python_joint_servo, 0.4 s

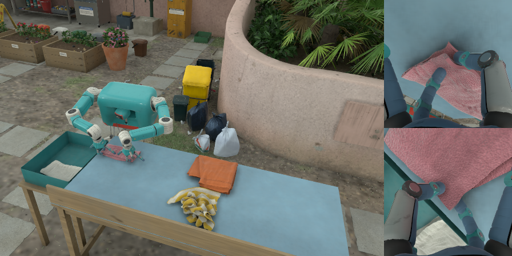R joints 93 20 -64 63 98 -103 68, 510 -12 824, -29 2 -96, 95 -7 -30, 19, tips 0 -14 122, 91 0 113, 0 18 122, -92 0 112. L joints 91 48 -73 79 105 -100 -133, 530 201 826, -28 1 -96, 96 -8 -28, 18, tips 0 19 123, 92 0 112, 0 -13 122, -91 0 112. Torso joints 287. Base. Camera 1991 864 2095, -83 -15 -54, -21 98 5
right.servo_j([1.625, 0.341, -1.112, 1.108, 1.710, -1.793, 1.195])
right.gripper.move(0.019)
right.move_thumb(0.000, -0.014, 0.122)
right.move_index(0.091, 0.000, 0.113)
right.move_middle(0.000, 0.018, 0.122)
right.move_ring(-0.092, 0.000, 0.112)
left.servo_j([1.586, 0.839, -1.267, 1.387, 1.833, -1.747, -2.322])
left.gripper.move(0.018)
left.move_thumb(0.000, 0.019, 0.123)
left.move_index(0.092, 0.000, 0.112)
left.move_middle(0.000, -0.013, 0.122)
left.move_ring(-0.091, 0.000, 0.112)
torso.move(0.287)
base.move(0.000, 0.000, 0.000)

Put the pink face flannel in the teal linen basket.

right.servo_j([1.635, 0.378, -1.136, 1.203, 1.615, -1.725, 1.234])
right.gripper.move(0.027)
right.move_thumb(0.000, -0.020, 0.123)
right.move_index(0.096, 0.000, 0.108)
right.move_middle(0.000, 0.020, 0.123)
right.move_ring(-0.096, 0.000, 0.109)
left.servo_j([1.578, 0.882, -1.255, 1.475, 1.740, -1.643, -2.283])
left.gripper.move(0.027)
left.move_thumb(0.000, 0.020, 0.123)
left.move_index(0.096, 0.000, 0.108)
left.move_middle(0.000, -0.021, 0.123)
left.move_ring(-0.096, 0.000, 0.108)
